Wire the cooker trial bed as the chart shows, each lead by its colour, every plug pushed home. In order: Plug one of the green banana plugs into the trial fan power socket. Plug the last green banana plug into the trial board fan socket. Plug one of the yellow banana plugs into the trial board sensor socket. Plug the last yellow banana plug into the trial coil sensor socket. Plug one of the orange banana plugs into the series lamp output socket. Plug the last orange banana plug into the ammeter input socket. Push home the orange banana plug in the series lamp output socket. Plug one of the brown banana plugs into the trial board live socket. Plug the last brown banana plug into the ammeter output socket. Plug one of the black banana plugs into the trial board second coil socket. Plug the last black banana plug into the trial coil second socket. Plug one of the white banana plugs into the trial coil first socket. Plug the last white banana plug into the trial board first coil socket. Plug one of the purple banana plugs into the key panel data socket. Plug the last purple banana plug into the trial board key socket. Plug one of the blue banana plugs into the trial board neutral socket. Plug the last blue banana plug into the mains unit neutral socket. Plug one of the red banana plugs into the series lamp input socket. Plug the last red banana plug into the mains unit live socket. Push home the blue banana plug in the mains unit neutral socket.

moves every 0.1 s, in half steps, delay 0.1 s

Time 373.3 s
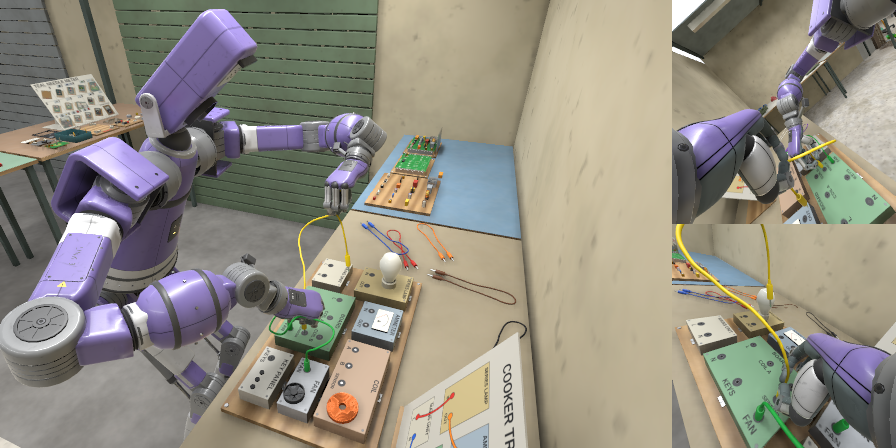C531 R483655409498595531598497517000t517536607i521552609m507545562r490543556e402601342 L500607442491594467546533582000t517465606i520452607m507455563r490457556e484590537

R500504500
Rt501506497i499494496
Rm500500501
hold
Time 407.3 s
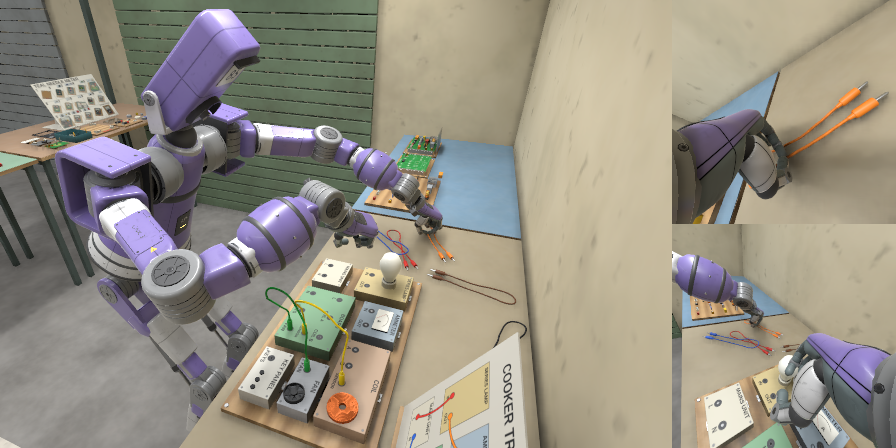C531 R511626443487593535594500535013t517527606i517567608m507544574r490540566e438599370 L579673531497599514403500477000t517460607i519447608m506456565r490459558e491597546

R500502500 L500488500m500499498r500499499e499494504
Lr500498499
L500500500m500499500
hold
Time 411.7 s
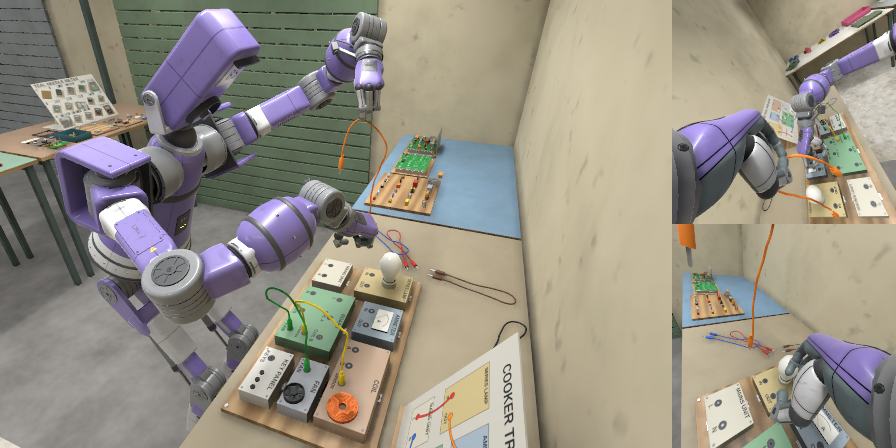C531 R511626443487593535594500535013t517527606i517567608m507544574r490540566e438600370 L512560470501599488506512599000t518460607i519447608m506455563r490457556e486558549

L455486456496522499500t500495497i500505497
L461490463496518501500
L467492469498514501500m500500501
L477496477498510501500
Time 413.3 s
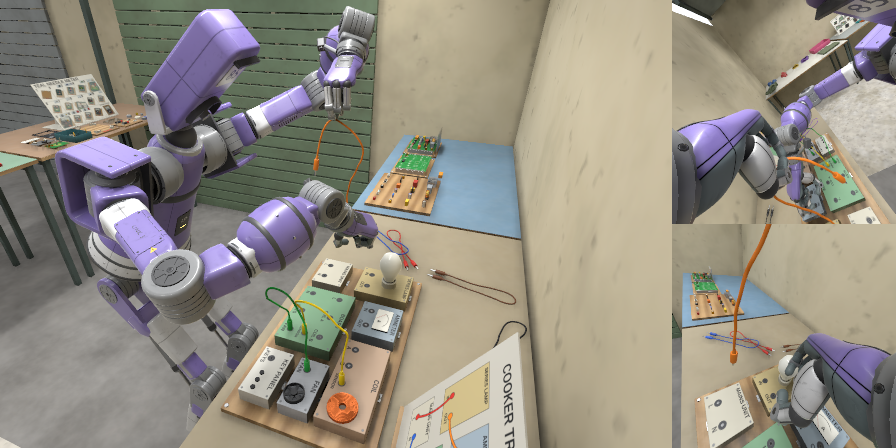C531 R511626443487593535594500535013t517527606i517567608m507544574r490540566e438600370 L500556458498599485525515596000t517460607i519447608m506455563r490457556e488557541

hold
hold
hold
hold
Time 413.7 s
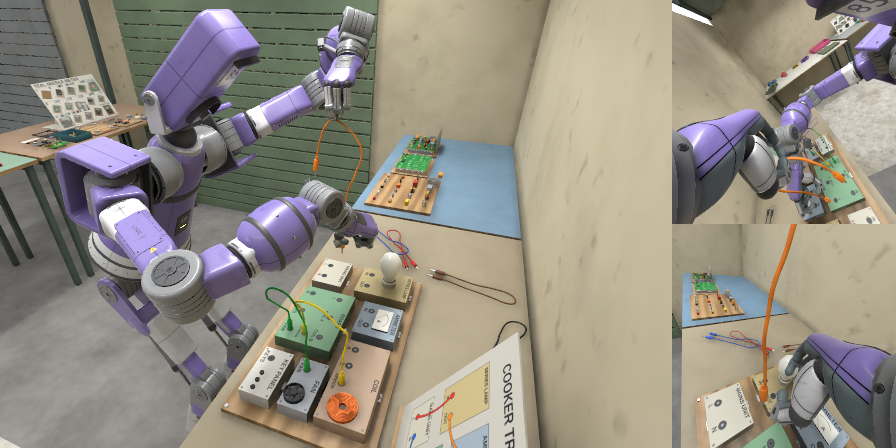C531 R511626443487593535594500535013t517527606i517567608m507544574r490540566e438600370 L500556458498599485525515596000t517460607i519447608m506455563r490457556e488557541

hold
hold
hold
hold
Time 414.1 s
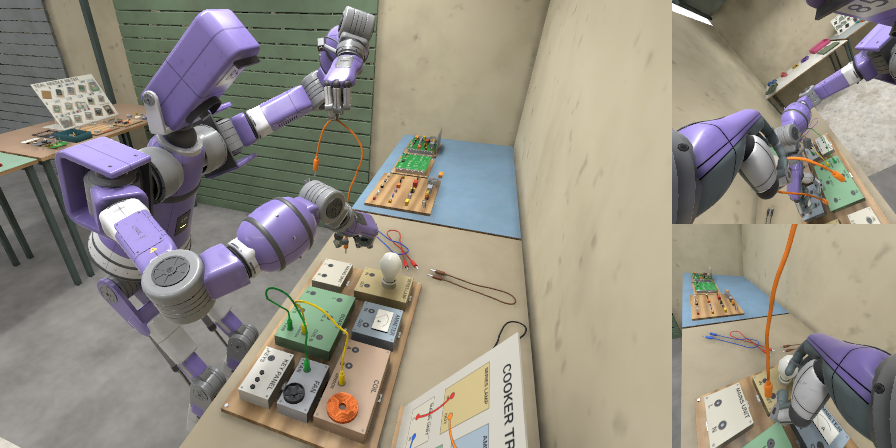C531 R511626443487593535594500535013t517527606i517567608m507544574r490540566e438600370 L500556458498599485525515596000t517460607i519447608m506455563r490457556e488557541

hold
hold
hold
hold
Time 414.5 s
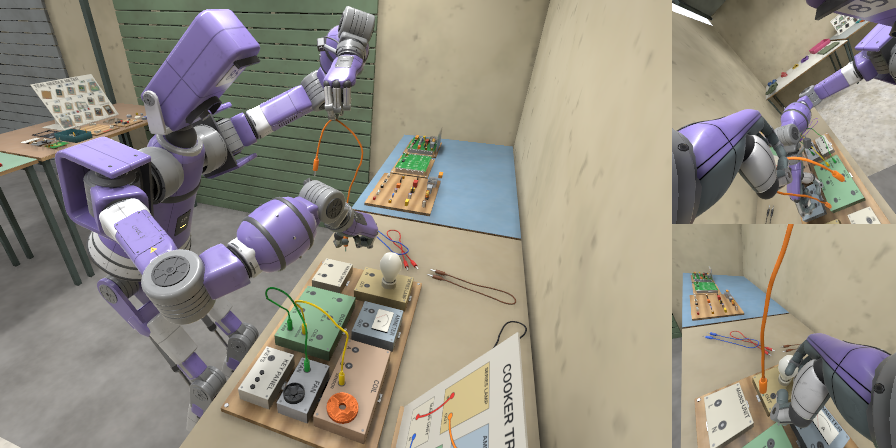C531 R511626443487593535594500535013t517527606i517567608m507544574r490540566e438600370 L500556458498599485525515596000t517460607i519447608m506455563r490457556e488557541

hold
hold
hold
hold
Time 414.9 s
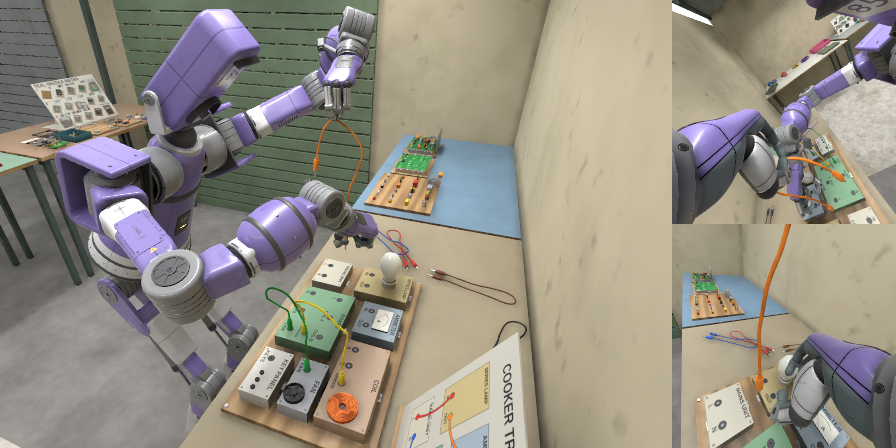C531 R511626443487593535594500535013t517527606i517567608m507544574r490540566e438600370 L500556458498599485525515596000t517460607i519447608m506455563r490457556e488557541

hold
hold
hold
hold
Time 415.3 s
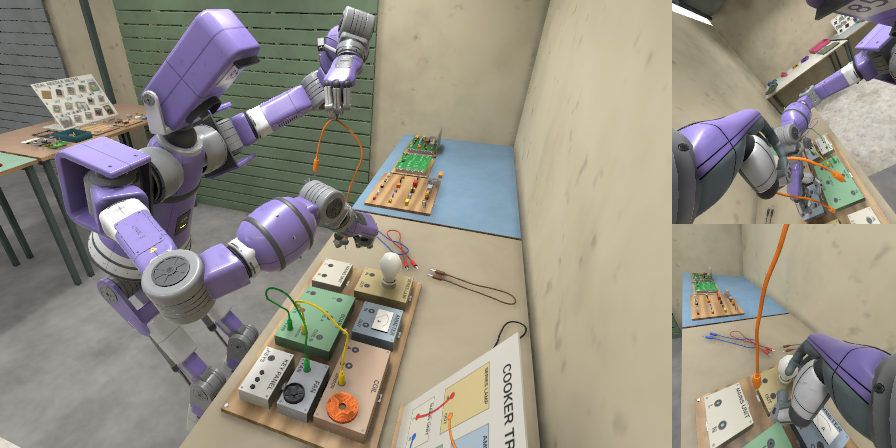C531 R511626443487593535594500535013t517527606i517567608m507544574r490540566e438600370 L500556458498599485525515596000t517460607i519447608m506455563r490457556e488557541

hold
hold
hold
hold
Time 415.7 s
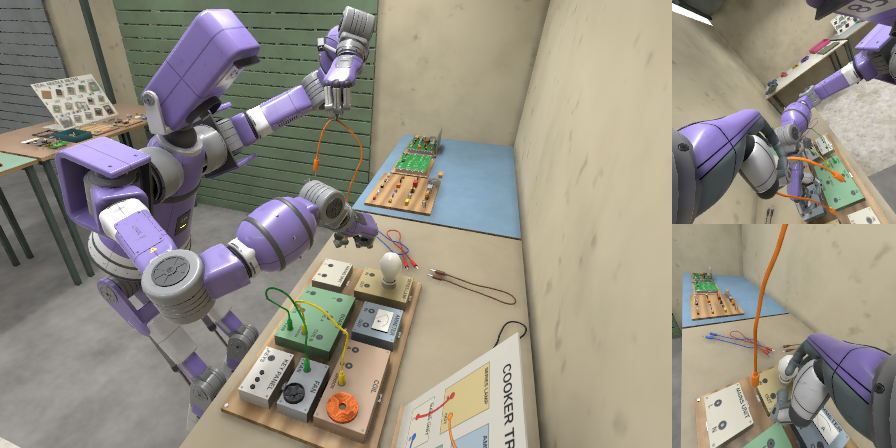C531 R511626443487593535594500535013t517527606i517567608m507544574r490540566e438600370 L500556458498599485525515596000t517460607i519447608m506455563r490457556e488557541

hold
hold
hold
hold
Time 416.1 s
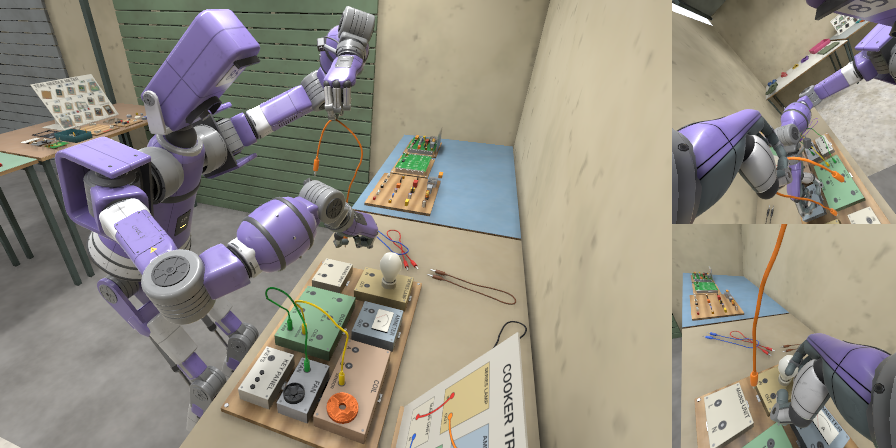C531 R511626443487593535594500535013t517527606i517567608m507544574r490540566e438600370 L500556458498599485525515596000t517460607i519447608m506455563r490457556e488557541

hold
hold
hold
R494500518502500501500
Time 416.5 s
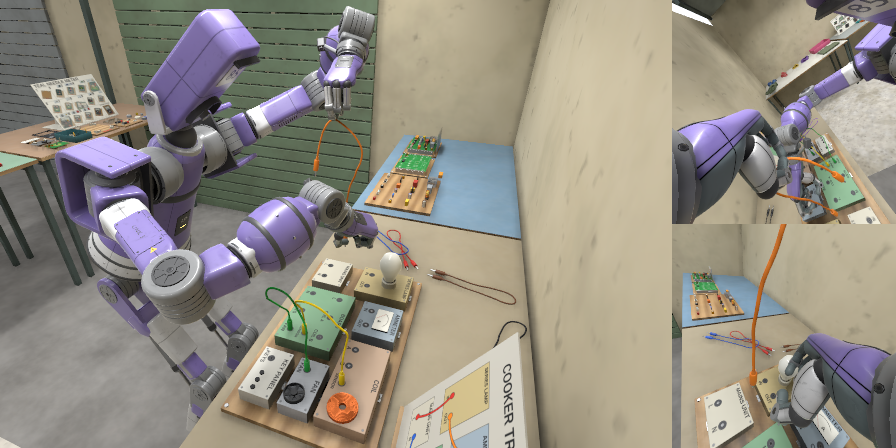C531 R511626443487593535594500535013t517527606i517567608m507544574r490540566e438600370 L500556458498599485525515596000t517460607i519447608m506455563r490457556e488557541

R489502536505500503500
R486502541
R486502539502500499500
R486500535
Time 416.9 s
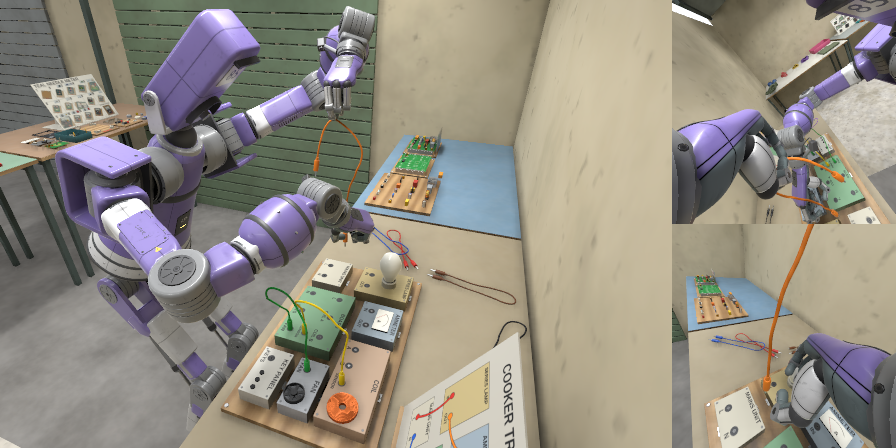C531 R508627451487592537594500535013t517527606i517567608m507544574r490540566e440601372 L500556458498599485525515596000t517460607i519447608m506455563r490457556e488557541

R489500528
R495500514
R499500504
hold
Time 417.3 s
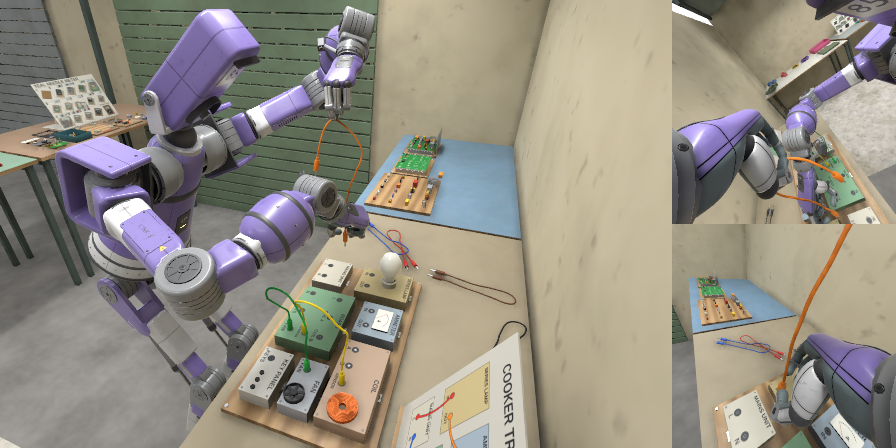C531 R507627454487592537594500535013t517527606i517567608m507544574r490540566e441601373 L500556458498599485525515596000t517460607i519447608m506455563r490457556e488557541

hold
hold
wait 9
R499500504t500504500i500496500
R500500508t500505500i500495500
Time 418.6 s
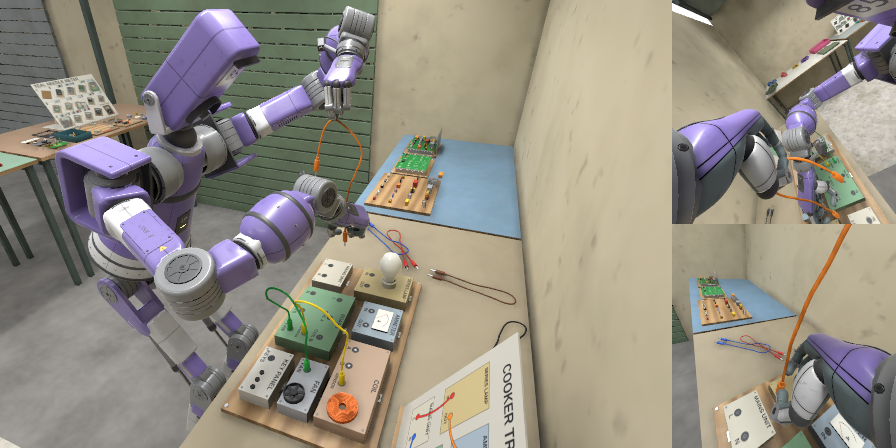C531 R507627455487592537594500535013t517527606i517567608m507544574r490540566e441601373 L500556458498599485525515596000t517460607i519447608m506455563r490457556e488557541

hold
Ri500495500
Ri501495500
Rt500501500i501495500
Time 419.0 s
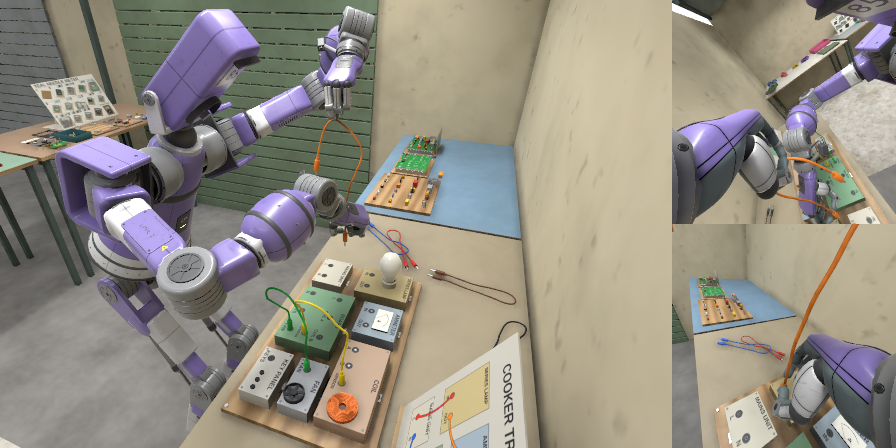C531 R507627456487592537594500535005t517532606i518560608m507544574r490540566e442601374 L500556458498599485525515596000t517460607i519447608m506455563r490457556e488557541

Rt500502500i501495500
Rt500503500i500495500
Rt500504500i500495500
Ri500495500
